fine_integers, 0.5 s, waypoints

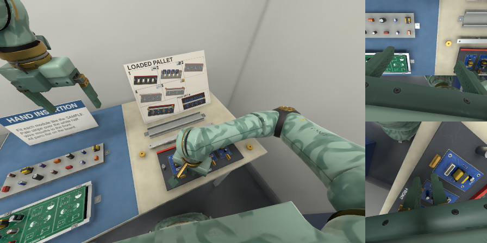R 297 -68 53, 1 0 -100, 55 83 1, 19. L 456 242 288, 0 0 -100, 0 -100 0, 110. Base. Head -10 50. Camera 153 -14 522, 63 -11 -77, -17 -98 0
29702,-6838,5251,9000,30006,42,1872,45596,24243,28803,-31405,-16,23,11000,0,0,0,-1758,8739

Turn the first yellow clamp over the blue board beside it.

28928,-3451,3922,19430,24619,82,1872,45598,24254,28792,-31413,-15,13,11000,11,-4,0,-1754,8731
